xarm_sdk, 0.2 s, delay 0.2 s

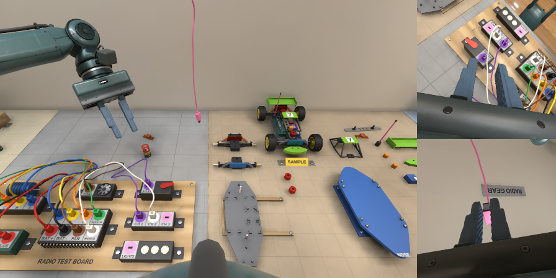R 531 11 1388, 61 46 -65, -60 80 0, 12. L 465 189 993, -51 -39 -76, -61 79 0, 26. Base. Head 0 43. Camera 112 0 1294, 73 0 -68, 0 -100 0
right.set_servo_cartesian([531.3, 11.0, 1388.0, -179.6, 49.7, -142.7])
right.set_gripper_position(92)
left.set_servo_cartesian([464.8, 188.7, 993.0, -179.7, -40.2, -142.7])
left.set_gripper_position(200)
base.move(0.0, 0.0, 0.0)
head.move(0.0, 43.1)

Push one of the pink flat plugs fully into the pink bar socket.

right.set_servo_cartesian([531.5, 10.8, 1387.9, -179.6, 49.7, -142.7])
right.set_gripper_position(0)
left.set_servo_cartesian([464.9, 188.5, 992.9, -179.8, -40.2, -142.7])
base.move(3.1, 70.3, -0.1)
